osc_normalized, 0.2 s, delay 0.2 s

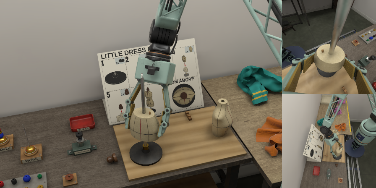R 626 49 144, -16 55 -82, 96 28 0, 110. Camera -20 800 1009, 53 -61 -59, -77 -63 -4

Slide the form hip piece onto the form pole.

[0.000, 0.000, 0.000, 0.000, 0.000, 0.000, -0.58]
